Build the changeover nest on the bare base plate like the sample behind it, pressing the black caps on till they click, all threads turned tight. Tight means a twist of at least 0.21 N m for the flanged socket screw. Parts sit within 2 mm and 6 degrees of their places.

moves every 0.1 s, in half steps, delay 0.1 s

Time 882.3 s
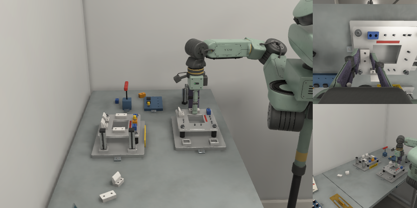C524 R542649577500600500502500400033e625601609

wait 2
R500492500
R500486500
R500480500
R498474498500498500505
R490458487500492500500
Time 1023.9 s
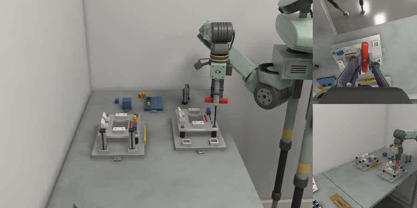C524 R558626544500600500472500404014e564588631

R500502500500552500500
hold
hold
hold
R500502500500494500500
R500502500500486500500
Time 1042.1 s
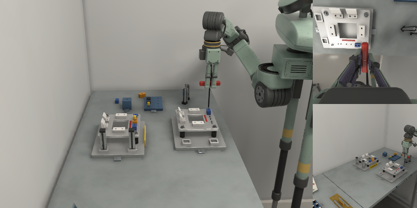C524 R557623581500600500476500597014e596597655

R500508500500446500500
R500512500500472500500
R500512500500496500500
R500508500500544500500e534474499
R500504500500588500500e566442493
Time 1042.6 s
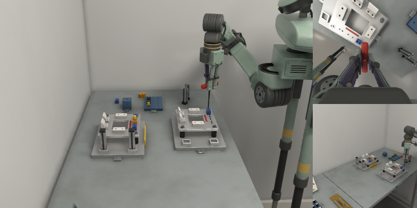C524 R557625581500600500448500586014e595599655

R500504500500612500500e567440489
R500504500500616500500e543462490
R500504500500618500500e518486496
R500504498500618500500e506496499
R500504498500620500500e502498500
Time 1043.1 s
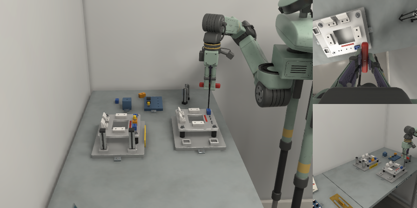C524 R557625581500600500541500591014e604590653

R500504500498616500500e502502502
R500504500498616500500e502502502
R500504500498618500500e502502502
R500504498498620500500e502500500
R500504498498620500500e502502502
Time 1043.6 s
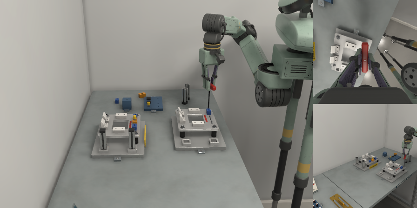C524 R557625581500600500599500513014e605590653

R500504498498618500500e502502502
R500504500498618500500e502502502
R498504500498616500500e502502502
R498504500498616500500e502504502
R500504498498620500500e500502500
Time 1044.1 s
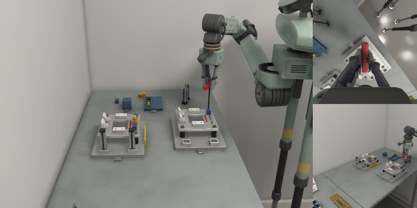C524 R557625581500600500563500422014e605589653

R500504498500618502500e502502502
R500504498498616502500e496508503
R498504500498618500500e493514505
R498502500498618500500e495510505
R500502500498618500500e500504502
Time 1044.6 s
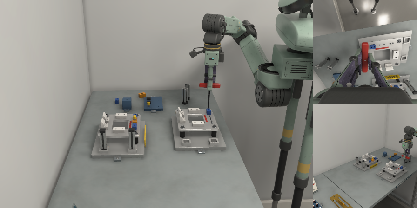C524 R557625581500600500467500406014e604590654

R500502500500620502500e502502502
R500502500500618500500e502500502
R498502500500618500500e502498500
R500502500500608500500e508494499
R500502500500572502500e506498499
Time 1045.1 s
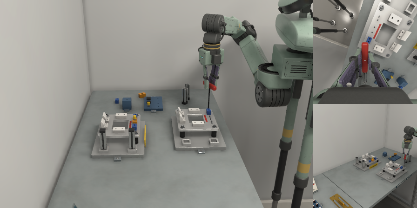C524 R557626581500600500402500481014e605590653

R500502500500528500500
hold
hold
R500496500
R500492500500496500500
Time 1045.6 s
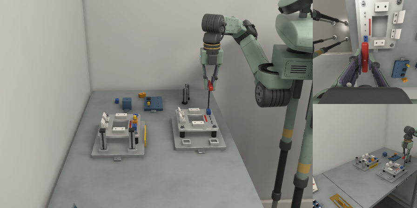C524 R557626581500600500400500502014e605589653

R500488500500482500500
R500490500500464500500
R498494500500434500500
R500500500500408500500e449546511
R500502500500394500500e467530506
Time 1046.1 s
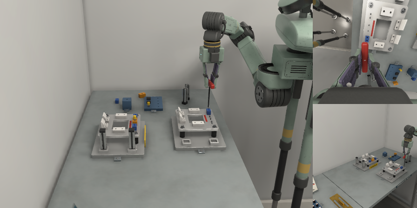C524 R557623581500600500405500468014e598596655

R500500500500392500500e490508501
R500498500500390500500e504496499
R500500498500390500500e504496499
R500500500500390502500e504496497
R500500500500392502500e502498500
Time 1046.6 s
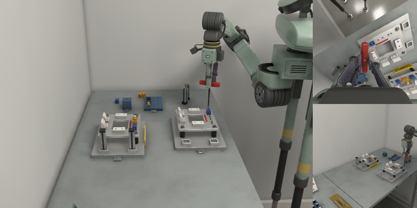C524 R557624581500600500472500404014e597596655

R500500500500392500500e502498500
R500500500500392500500e494506501
R500500500500392500500e490508499
R500500500500392500500e494504501
R500500498500392500500e500498498
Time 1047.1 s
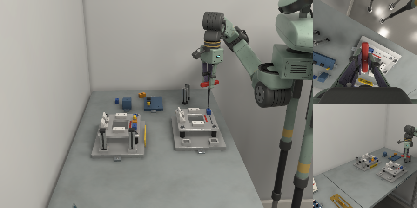C524 R557624581500600500562500422014e596597655

R500500498500390500500e504496499
R500500500500392500500e502498500
R500500500500390500500e502498500
R500500500500392500500e502498500
R500498500500390500500e504496499
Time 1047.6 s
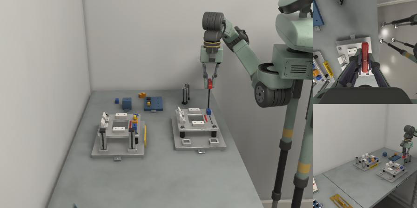C524 R557624581500600500600500507014e596597655

R502498500500390500500e504496499
R502500500500392502500e496504501
R500500502500392502500e492508501
R500500502500390500500e494506501
R500500500502390500500e500498498
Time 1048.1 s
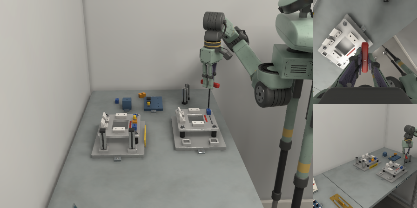C524 R557624581499600500551501586014e596598655

R500500500502392500500e502496498
R500500500500392500500e502498500
R500500500500396500500e504498501
R500504500500416500500e494506501
R500508500500444500500
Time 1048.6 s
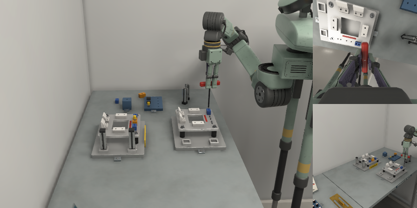C524 R557624581500600500461500592014e595598655

R500510500500472500500
R500512500500498500500
R500508500500544500500e536472499
R500504500500588500500e562446494
R500504500500612500500
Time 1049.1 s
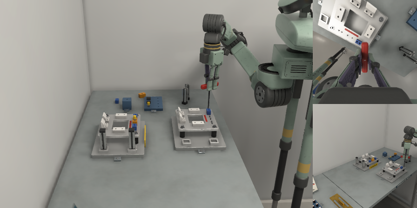C524 R557626581500600500463500593014e599595655

R500504498500616500500e545460490
R500504498500618500500e520484495
R500504500500618500500e504498499
R500504500498614500500e502502502
R500504500498618500500e502502502
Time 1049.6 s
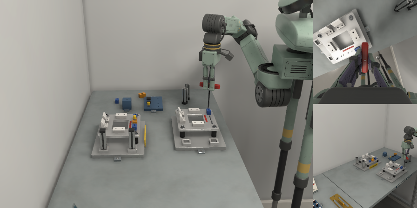C524 R557626581500600500560500580014e605589653

R500504498498616500500e494508503
R500504498498616500500e490512503
R500504498498614500500e492508503
R500504500498616500500e498506502
R500504500498616500500e500504502
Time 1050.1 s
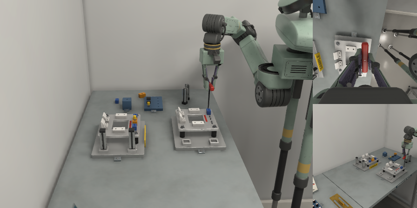C524 R557626581500600501600500492014e604590654

R500504500498620500500e500504502
R498504498498620500500e500502502
R498504498498616500500e502502500
R500504498498616500500e502502500
R500504500498618500500e502504502
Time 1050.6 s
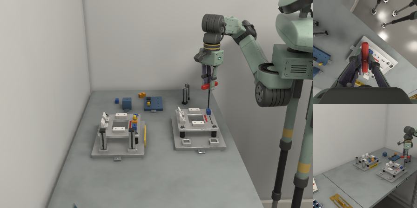C524 R557626581500600500545500411014e605590653

R500504500498618502500e502502502
R500502500498616500500e502502502
R498502498500618500500e500500500
R498502498500616500500e500502502
R500502500500614502500e502502502
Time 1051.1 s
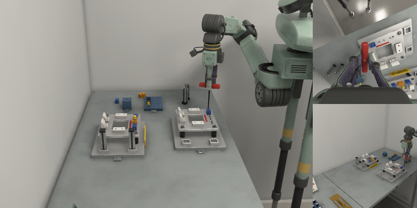C524 R557626581501600500446501416014e605589653

R500502500498614502500e504504503
R500502500498616502500e504502501
R500502500500608500500e504498499
R500502500500572500500
R500502500500528500500
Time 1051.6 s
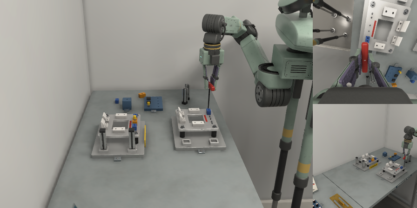C524 R557626581500600500400500497014e606589653

hold
hold
R498496500e488510504
R500492500500498500500e478516505
R500488500500484500500e474518505
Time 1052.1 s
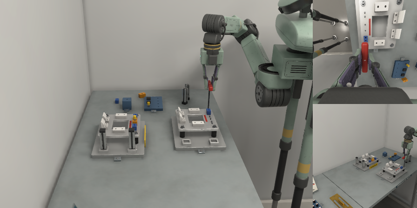C524 R557625581500600500400500502014e605590653

R500490500500464500500e469524508
R500494500500434500500e457536508
R498498500500408500500e467530506
R498500500500394500500e484514502
R500500500500394500500e488510502
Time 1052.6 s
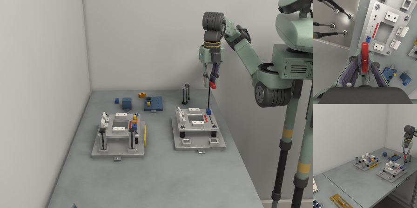C524 R557624581500600500412500452014e597596655

R500500500500392500500e490508501
R500502500500392500500e496504501
R500500498500392500500e502498500
R502500498500390502500e504498499
R500500500500392502500e506496499
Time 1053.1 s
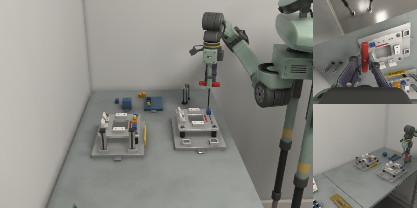C524 R557624581500600500490500401014e596597655

R500500500500392500500e504496499
R500498500500390500500e502496498
R500500500500390500500e500498498
R500500500500392500500e496504501
R500500500500392500500e494506501
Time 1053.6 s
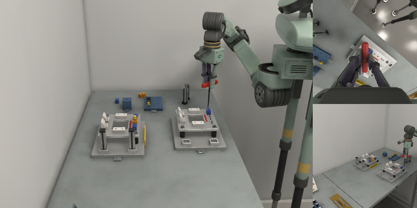C524 R557624581500600500576500435014e596597655

R500500500500390500500e496504501
R500500500500390500500e498500500
R500500500500392500500e502498500
R500500500500392500500e502498500
R502500500500390500500e502498500
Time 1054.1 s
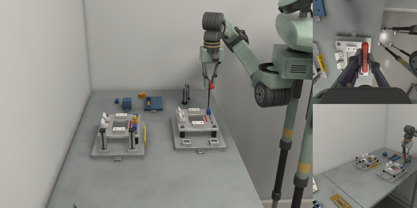C524 R557624581500600500597500525014e596597655

R502498500500388502500e502496498
R500500500500390502500e506496499
R500500500500394500500e504496499
R500500500502390500500e502498500
R500500500502388500500e498500500
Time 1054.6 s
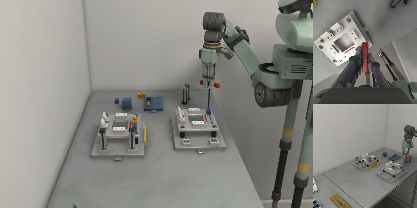C524 R557624581500600500535500594014e597597655

R500500500500390500500e494506501
R500500500500398500500e496506503
R500502500500420500500e500502502
R500506500500446500500
R500510500500472500500e490514503
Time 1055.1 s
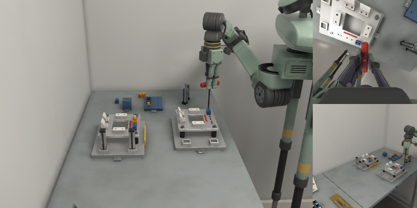C524 R557624581500600500452500588014e595598655

R500514500500498500500e500506502
R500510500500544500500e536472497
R500504500500588500500e554452493
R500504500500614500500e559446488
R500504500500620500500e537466491
